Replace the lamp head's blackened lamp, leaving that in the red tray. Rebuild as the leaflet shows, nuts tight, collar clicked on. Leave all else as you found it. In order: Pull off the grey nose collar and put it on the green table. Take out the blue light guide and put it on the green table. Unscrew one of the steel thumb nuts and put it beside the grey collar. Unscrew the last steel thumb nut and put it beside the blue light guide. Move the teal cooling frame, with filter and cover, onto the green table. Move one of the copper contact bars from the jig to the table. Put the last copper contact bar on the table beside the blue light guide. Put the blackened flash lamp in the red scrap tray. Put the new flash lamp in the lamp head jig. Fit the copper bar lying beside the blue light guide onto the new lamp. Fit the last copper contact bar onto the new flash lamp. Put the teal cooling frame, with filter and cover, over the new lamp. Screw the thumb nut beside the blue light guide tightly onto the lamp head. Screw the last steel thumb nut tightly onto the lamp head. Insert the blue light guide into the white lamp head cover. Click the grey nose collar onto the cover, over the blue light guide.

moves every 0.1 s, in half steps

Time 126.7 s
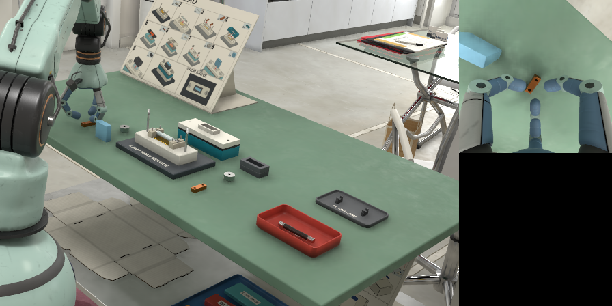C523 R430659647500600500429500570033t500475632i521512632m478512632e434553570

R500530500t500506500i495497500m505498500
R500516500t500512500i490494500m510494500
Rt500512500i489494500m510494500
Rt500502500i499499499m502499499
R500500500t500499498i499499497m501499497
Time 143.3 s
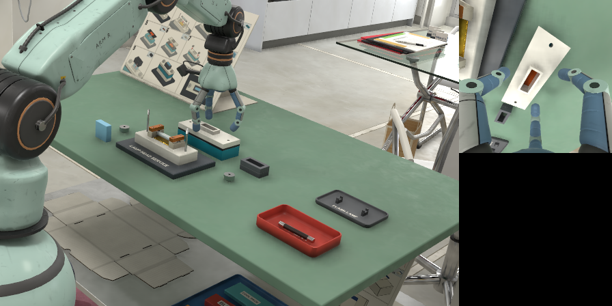C523 R509646632500600500572500570087t500445647i543525647m457525647e471552559

hold
Rm498501500
hold
hold
R500518500
R498534501
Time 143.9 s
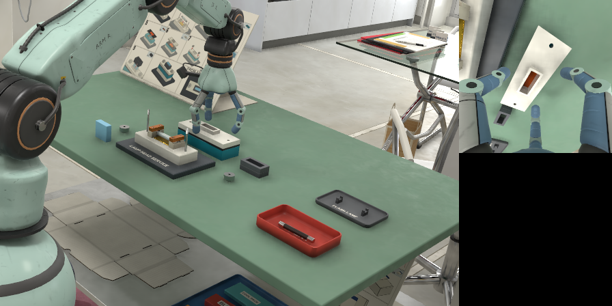C523 R509648632500600500572500569092t500445647i547527647m454527647e472553560

R498542501
R500538500
R500534500
R500526500t500506500i495497500m505497500
R500514500t500512500i490494500m510494500
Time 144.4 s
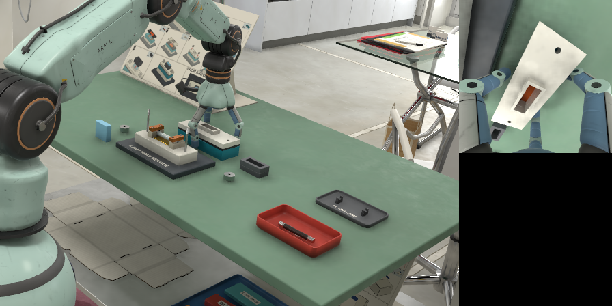C523 R509657632500600500572500569087t500448647i545526647m455526647e472558561

Rt500512500i490494500m510494500
R500500500t500507500i490494500m510494500
Rt500503499i498498499m503498499
Rt500509498i492494498m508494498
Rt500515497i487490496m513490496
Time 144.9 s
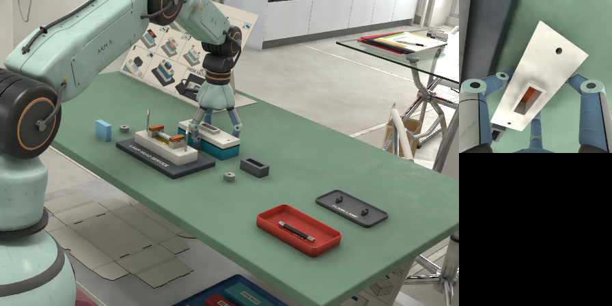C523 R509657632500600500572500569074t500452647i537523646m463523646e472558561

Rt500517497i485489496m514488496
Rt500520496i486487496m514487496
Ri490487497m510487497
Rt500519497i492487497m509486497
Ri493486497m508486497
hold
R500498500i494486497m507485497
R500488500
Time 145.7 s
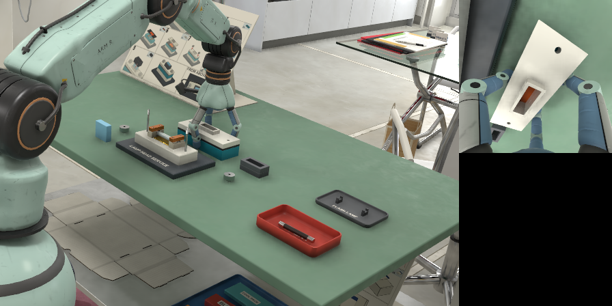C523 R509657632500600500572500569065t500452647i531521646m469521646e472558562

R500472500i494486497m505485497
R497444497
R492418494500498500500t500520496i495486497
R484398487
R474392478i497486497m504486497
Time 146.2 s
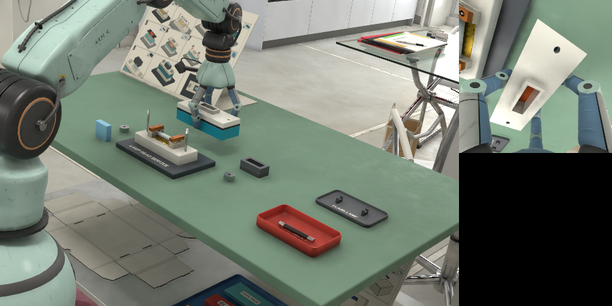C523 R507641631500600500571500570066t500451647i531520646m469520646e470548557

R449416454
R425450435
R414474429
R422490432
R443510451
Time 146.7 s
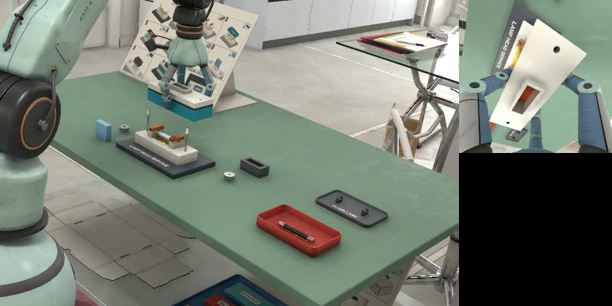C523 R489628615501600501571499570066t500451647i531519645m469519646e459524543

R468520472
R485516489
hold
hold
hold
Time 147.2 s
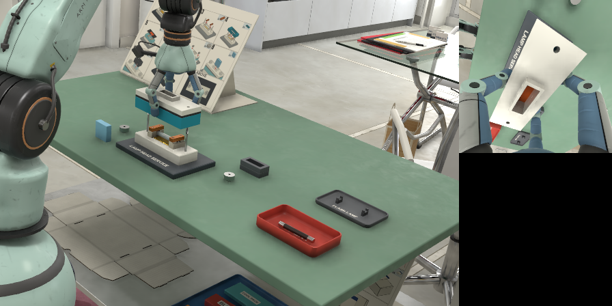C523 R484631611500600500571500570066t500451647i531519645m469519646e458522541

R502502499
R503506500
R503508503
R501508502
R500508500
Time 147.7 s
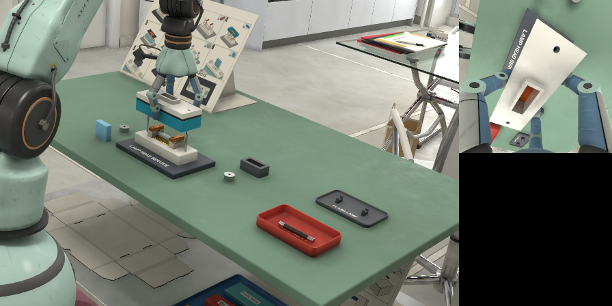C523 R485633611500600500571500570066t500451647i531519645m469519646e458523542

R499508498
R500508500
R500508500
R500508500
R500508500
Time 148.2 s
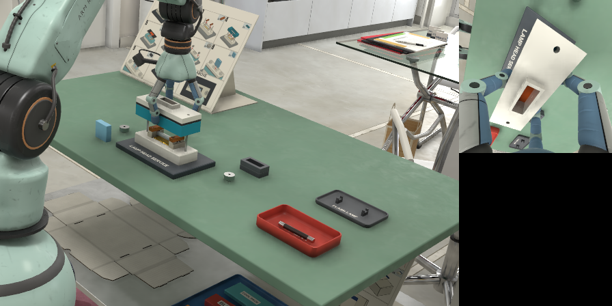C523 R485636611500600500571500570066t500451647i531519645m469519646e459524543

R500508500
R500508500
hold
hold
hold
